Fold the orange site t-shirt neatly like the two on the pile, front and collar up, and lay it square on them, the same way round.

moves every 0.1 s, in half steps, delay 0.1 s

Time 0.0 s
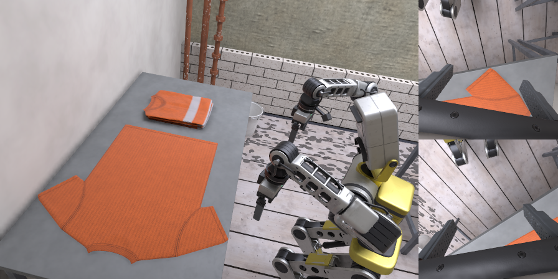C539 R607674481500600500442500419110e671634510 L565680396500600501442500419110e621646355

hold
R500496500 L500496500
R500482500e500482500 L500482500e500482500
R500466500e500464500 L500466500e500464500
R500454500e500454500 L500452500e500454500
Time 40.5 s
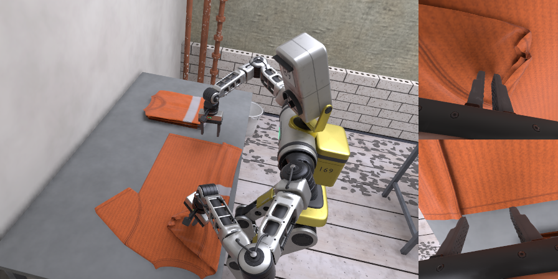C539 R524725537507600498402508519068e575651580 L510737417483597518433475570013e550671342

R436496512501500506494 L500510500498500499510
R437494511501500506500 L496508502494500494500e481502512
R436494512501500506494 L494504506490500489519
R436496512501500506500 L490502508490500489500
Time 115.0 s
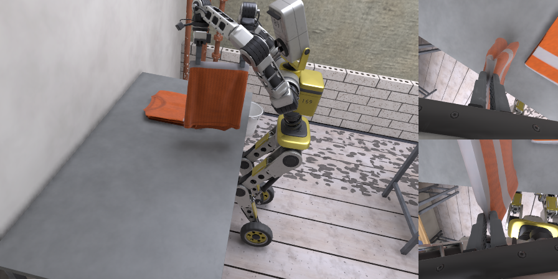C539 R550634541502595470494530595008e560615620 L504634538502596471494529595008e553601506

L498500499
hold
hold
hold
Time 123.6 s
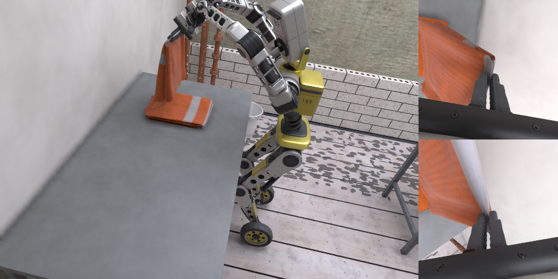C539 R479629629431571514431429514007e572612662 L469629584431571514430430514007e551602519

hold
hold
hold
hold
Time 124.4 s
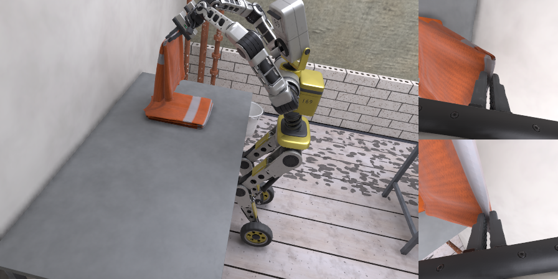C539 R475629630427567514434426513007e571613662 L466629584427567514434426513007e550602520

R459502505503498518500 L462502505504500517500e483518501
R459502505504498517500 L462502505504498517500e483518504
R461502506504500517500 L462504505504498517500e486514508
R462504505502500515500 L464504506502498515500e484516507
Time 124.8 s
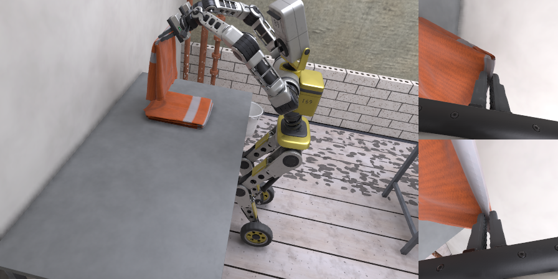C539 R466630631419557515443418510007e569616661 L457630585420558515443418510007e547606521

R465504504502498515500 L466504505502500515500e481520505
R464504506502498515500 L466504505502500515500e484518507
R465504507502500515500 L466504505502500515500e488514509
R466504505503500514500 L468506506503498514500e483518508
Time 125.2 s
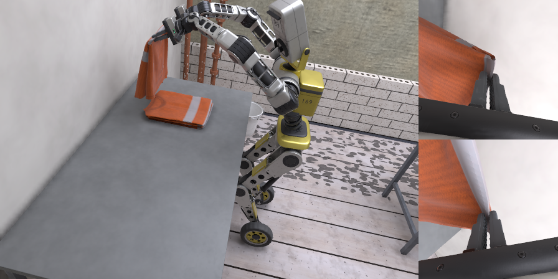C539 R458631632414548515453412508007e566619660 L450631586414548515453412508007e543609522

R469508504502500513500 L469506504503498514500e481524505
R469506504502498513500 L469506504502500513500
R469508504502500513500 L470506503502500513500
R471508506502500513500 L469508504502500513500
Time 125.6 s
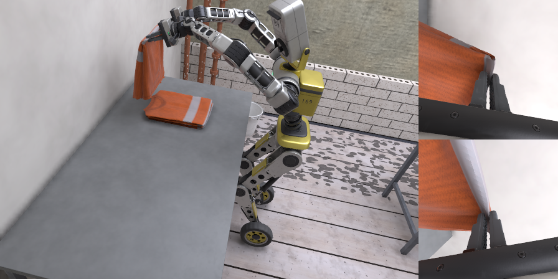C539 R451632633409539515461408507007e563622659 L443632587409539516461408506007e540614524

R469512504503500514500 L469512504502500513500
R468516506503500514500 L468514506502500513500e481530507
R469518504502500513500 L469518504502500513500e480534506
R471518506503500511500 L470520503503500511500e485528509
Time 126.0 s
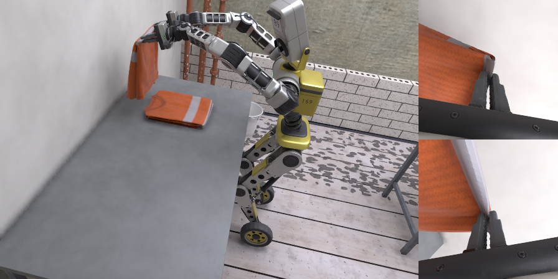C539 R444635635406530516470405505007e560625657 L436634589406531516470405505007e537619527

R474520505503500511500 L474522505503500511500
R476522504501500510500 L478522505503500511500
R482524503500500507500 L483524504502500508500e486528503
R487524502501500506500 L487522502501500506500e487528499
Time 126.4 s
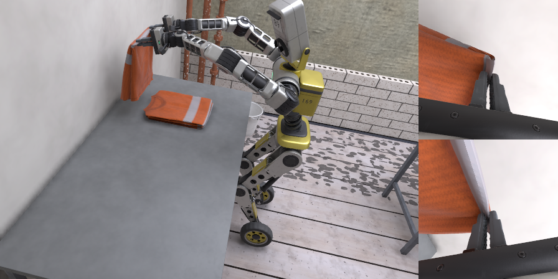C539 R438639636404523516477403504007e557630655 L430639590404523516477403504007e534624529

R496522500 L494522499
R503522499 L500524500
R509524501 L508524498
R512528500499500497500 L513528498498500499500
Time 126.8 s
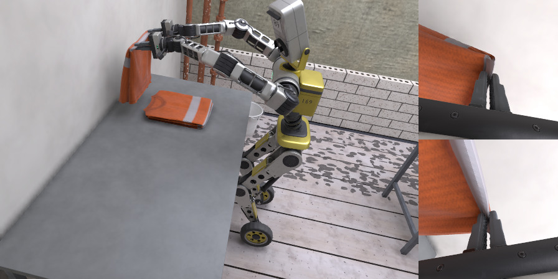C539 R437644636404521516479402503006e556633656 L429644590404521516479402503007e532629529

R515528498 L517528496499500497500
R521528496499500497500 L519528495500500496500
R523528497500500496500 L523528497500500496500
R523528497499500494500e508496514 L523526497499500497500
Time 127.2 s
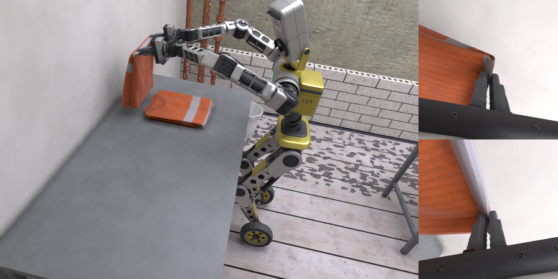C539 R440650635404523516478403504006e557635659 L432650589404523517477403504007e531629525

R523526497 L524526496498500496500
R522522495499500497500 L524524496499500494500
R524524496499500494500 L524522496
R525522497499500494500 L524520496500500496500
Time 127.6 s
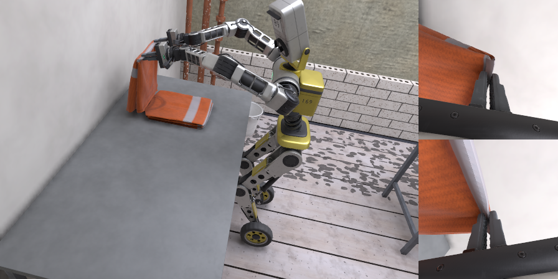C539 R445656634405526516475403504007e559634662 L437656588405526516474403504007e531628522

R528520496500500496500 L528520496499500494500
R529518494500500496500 L529520494499500494500
R532518494499500494500 L531520496499500494500e505490489
R532520494499500494500 L532520494499500494500e506488490
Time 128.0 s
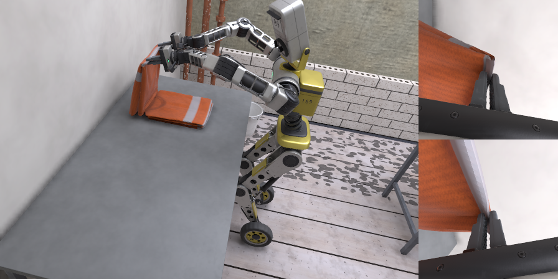C539 R451661634406529516471404505006e561634666 L443660587406530516471404505007e531627519

R533520497500502493500 L532520494499500494500
R531522496500500493500 L532520494499500494500
R532522494499500494500 L531520496500500493500
R531524496499500494500 L533522497500500493500
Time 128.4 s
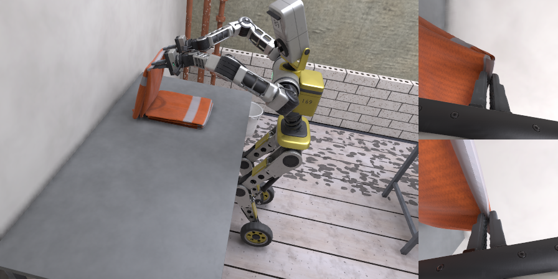C539 R458665632407534516467406505006e563634669 L450665586407533516467406506007e532625516

R531524496499500494500e508496510 L532524494499498494500
R531524496500500493500 L532526494499500494500
R532524494500500493500 L531526496499500494500
R532526494499500494500 L531528496499500494500
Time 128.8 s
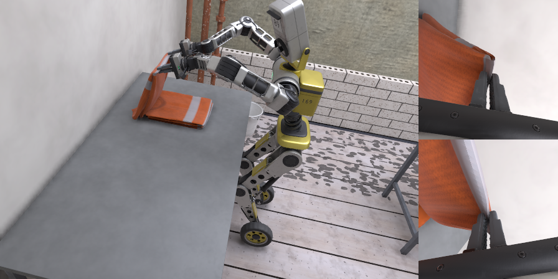C539 R464670631409538515463407506006e565634672 L457670585409538516463407506007e533625513

R533528497499500494500 L533528497500500493500
R532530494499500494500 L534528495500500493500e503496495
R532530494500502493500 L534528495499500494500
R534530495500500493500 L534530495499500494500
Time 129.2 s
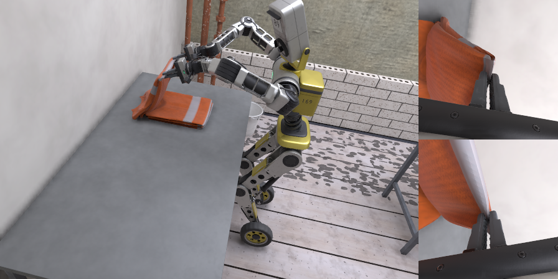C539 R471676630410542515459409507006e567635674 L463676584411542516459409507007e533625512

R534530495498500492500 L532532494500500493500
R534532495 L532530494498500492500
R534532495499500494500e504502505 L532530494
R534532495500500493500 L534532495499500494500
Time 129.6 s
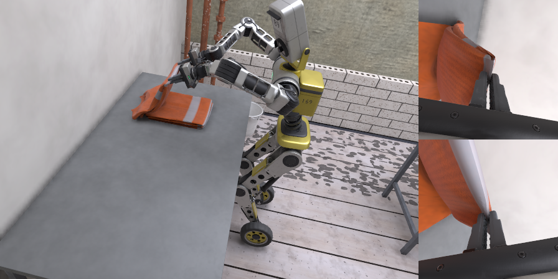C539 R478681629412546515455411508006e568637676 L470681583412546516455411507007e533626511

R532532494500500493500 L535534493498500492500
R534536495498500492500 L535534493498498492500
R534536495498500492500 L535536496499500494500
R534532495 L533532497499500494500e497504505
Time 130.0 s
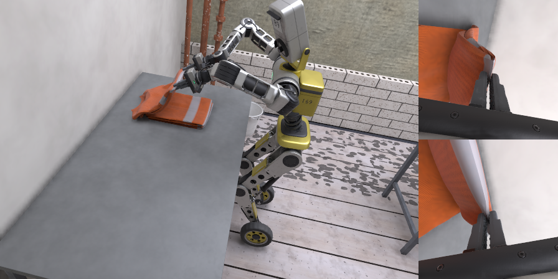C539 R486690627415551514450414509006e569638677 L478689581415551514450414508007e532628510

R521520496499500497500 L521520496
L508506498
hold
L498500499
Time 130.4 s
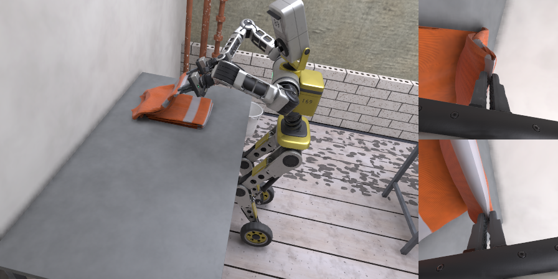C539 R490694627416553514448415509006e569639678 L482694581416553514448415509007e531628511

hold
hold
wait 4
R515514498501500498500 L515516498501500498500
R529530494499500497500 L528530496500500496500
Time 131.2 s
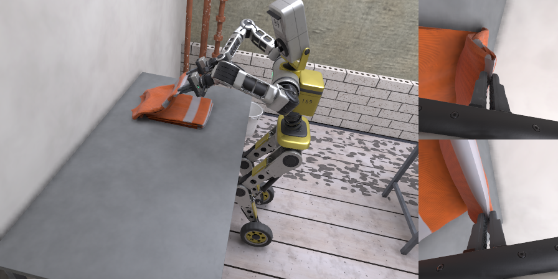C539 R490694627416553514448415509006e569639678 L482694581416553514448415509007e531628511

R534538495499500497500 L534536495
R534536495499500497500 L534534495499500497500
R534534495500500496500 L534536495499500494500
R534534495499502494500e495508497 L534534495
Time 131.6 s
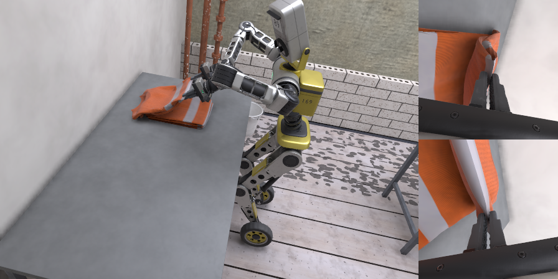C539 R498702625418555514446416509006e569643679 L490702580418555514446417509007e530632511

R532534494499502494500 L534534495498500496500
R532532494500500496500 L534532495499500494500e495510511
R534532495500500496500 L534532495e495510511
R534530495499500494500 L534530495500500496500
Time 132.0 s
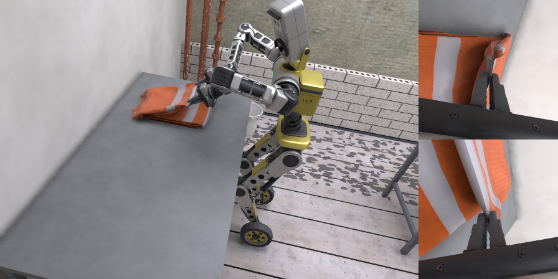C539 R505709624420558514443418510006e568645679 L497709578420558514443419510007e529635513

R532528494 L532530494499500494500
R531528496499500494500 L532528494499500494500
R534530495 L532528494499500494500
R534528495499500494500 L532528494499500494500
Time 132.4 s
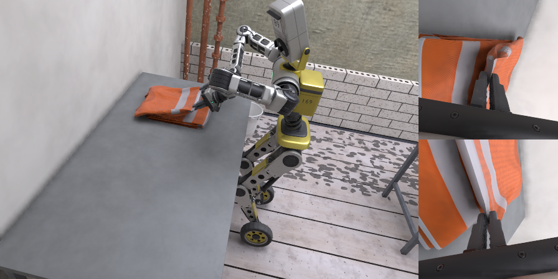C539 R511715623422561514440421510006e567649679 L504715577422561513440421510007e528638515

R532528494499500494500 L534528495499500494500
R531526496499500494500 L533526497500500496500
R532526494499500494500 L531524496499500494500
R531524496499500494500 L531524496499500494500e498512515
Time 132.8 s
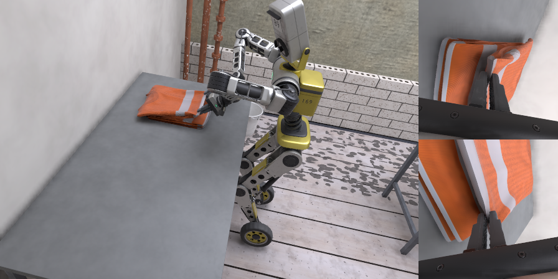C539 R518721622424564513437423511006e566653679 L510721576424564513437423510007e526642517

R531524496500500493500 L531524496499500494500
R528520496e493506493 L529522494499500494500
R519512495500500496500e494502494 L519512495
hold
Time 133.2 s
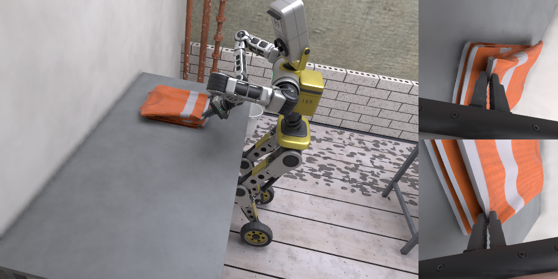C539 R524725621426566513435425511006e565655678 L517725575426567512434425511007e526645520

hold
hold
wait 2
R507504500 L506502499499500497500
R513506498499500497500 L513504498500500496500
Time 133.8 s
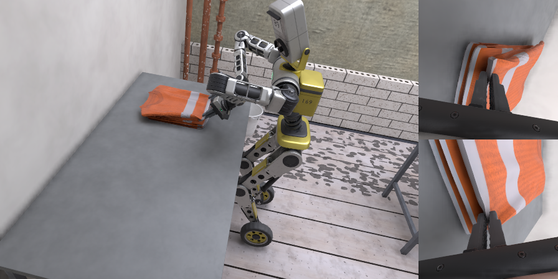C539 R525726621427567513434426511006e565656678 L517726575426567512434425511007e526646520

R517506496499500494500 L518506497499500494500
R515504498499500494500 L517506496499500494500
R510502499
hold
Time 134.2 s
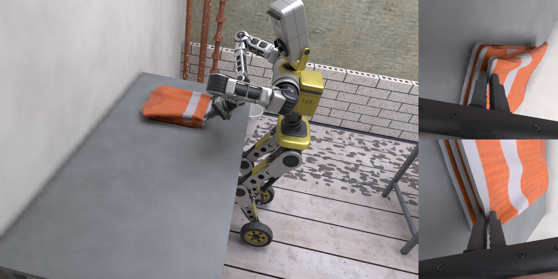C539 R527727620429569512432427512006e565656678 L519726574428569512432427512007e526646520

L502500501
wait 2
L500500500
R500500500500500500512 L500500500500500500512
hold
R501498498 L500498500
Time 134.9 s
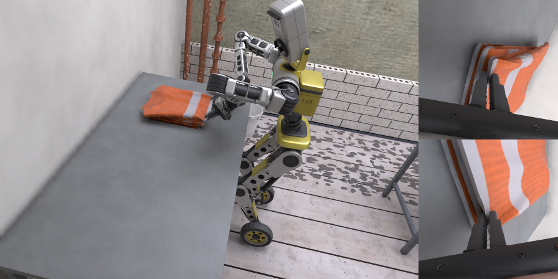C539 R528727620429569512432428512011e565656678 L520727574429569512432428512009e526646520

hold
R500498500
hold
hold
hold
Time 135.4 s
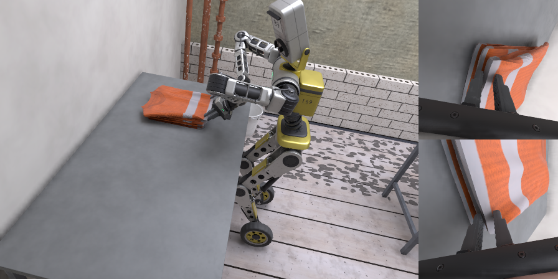C539 R528726620429569512432428512018e565656678 L520726574429569512432428512019e526646520

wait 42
R500500500500500500512 L500500500500500500512
R503498499499500497500 L506498499499500497500
R508494498499500494515 L510494499500500496509
R519486495498500492500 L518486497500500493500
R528478496498500487505 L528478493498500487505
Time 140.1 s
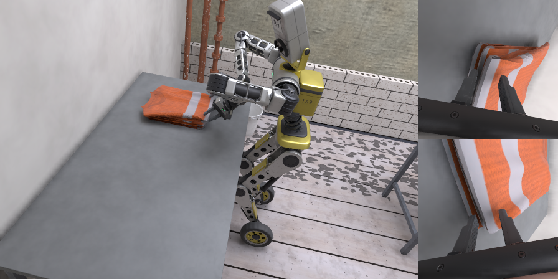C539 R529726620430571512430429512035e566655678 L521726574430570512431429512036e526646519

R531466496499500483500 L530464493497500482500
R529454494496500479510 L526454492496500479510
R520444498496500479500e525444513 L510446492495500478500
R510440506496502479510e530442516 L494442491496500479510e524446446
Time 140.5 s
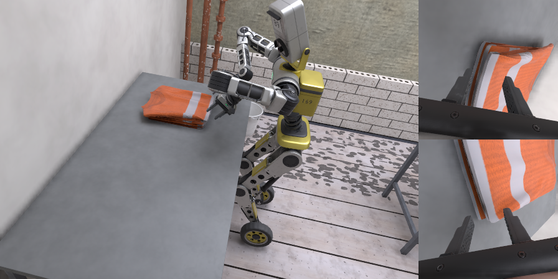C539 R534720619438577511424437513049e568649680 L526720573437577511424436513050e527639514

R506438509498502480500 L483438490496502479500
R506438509496502479510 L483438490496502479510
R509438508496500479500 L483438490498502480500
R507440507498500480507 L482438491498500480506
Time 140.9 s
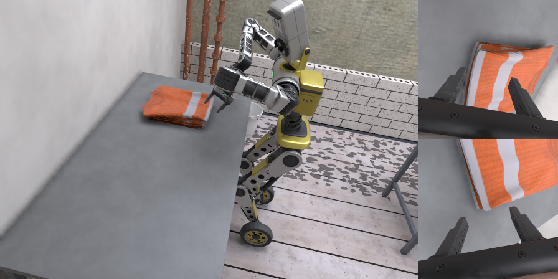C539 R537706620452587509414451516070e575638684 L525706571452587509414451515071e532629502

R503444507498502480500 L472442492497500482500
R498448508496502479507 L462448493495500481507
R498452508495502481500 L455452493495502481500
R498452508497500482506e511478497 L454452495497502482507
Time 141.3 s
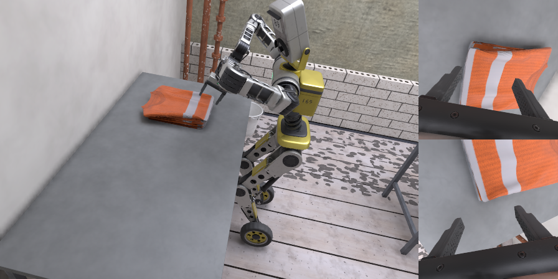C539 R538693622465594507408465517084e581633685 L519693569465593507408465516084e536626495

R497450505497500482500 L455452493496500483500
R497450505497500482507 L455450493494500482506
R498452508497502482500 L455450496494500482500
R496450507497502482506 L455452496497500482507
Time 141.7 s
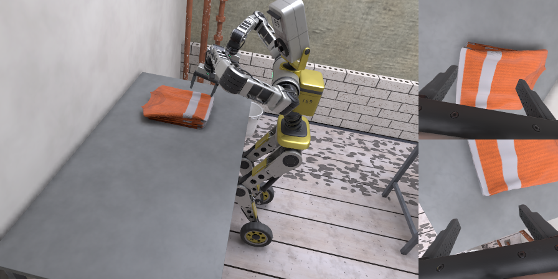C539 R537683623478598504404478518097e582629685 L509682568478598505404478518097e536626495

R497450505495500481500 L455452493497502482500
R497450505495500481507 L455450493496502483507e494490536
R498450508497502482500 L455448496496500483500e496486545
R499452506498502485500 L458452495496500483500
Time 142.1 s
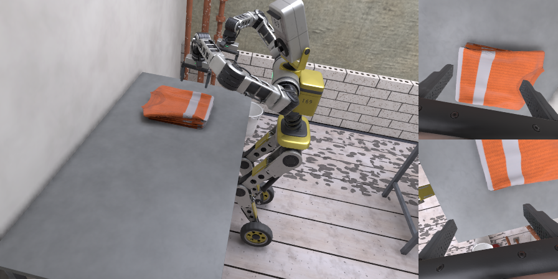C539 R537673624491600502402490519110e581626683 L501673567491600503402490519110e535625501

R498470503497500489500 L473472495
R499490502 L489492498
R500500500500500500500
hold
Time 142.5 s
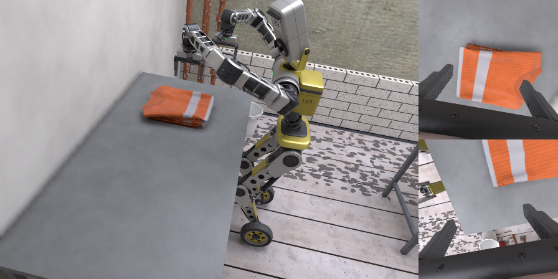C539 R536665625501600500402501519110e580625681 L494665566500600501402500520110e534624507

R500500500 B501500500
B509500500
B523500500
B534500500
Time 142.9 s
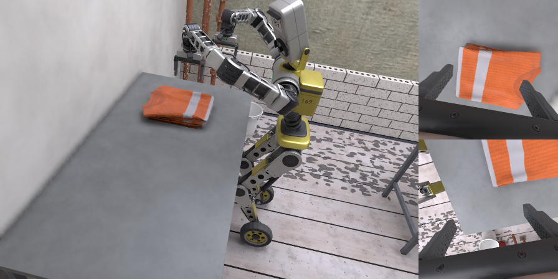C539 R536665625500600500402500520110e579625681 L494665566499600501402499520110e533624507

L493504500499500497500 B535500500
B523500500
hold
hold
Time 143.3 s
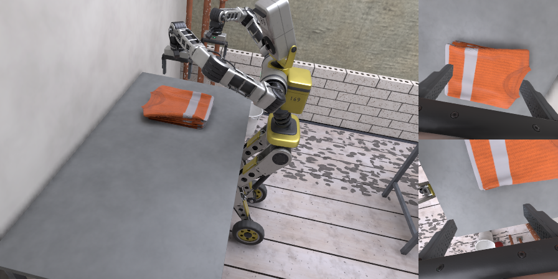C539 R522666628500600500402501520110e566625684 L479666569501600500402501520110e520624510

hold
hold
hold
hold
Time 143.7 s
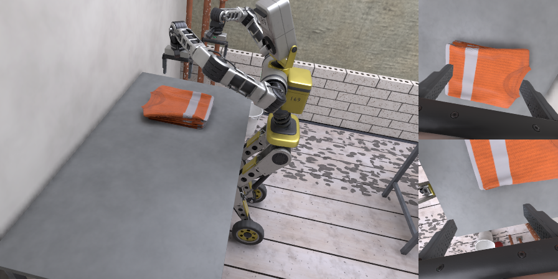C539 R523665628500600500402500520110e567625683 L480665569500600500402500520110e521624510

hold
hold
R481516505496514502496 L490516501504486500496
R461532506491528504492 L481532505509472501492
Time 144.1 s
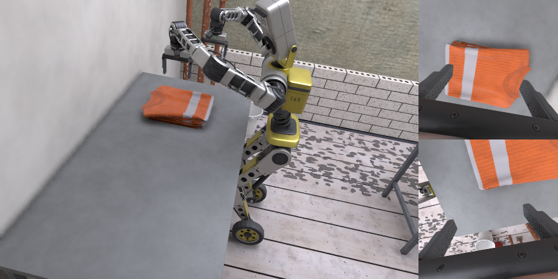C539 R523665628500600500402500520110e567625683 L480665569500600500402500520110e521624510

R452540510491532504500 L476540504510468499500
R453538508491532504497 L476540504510468499488
R453538508491534504500 L476538504512466500500
R453538508491534504496 L478538505512466500485
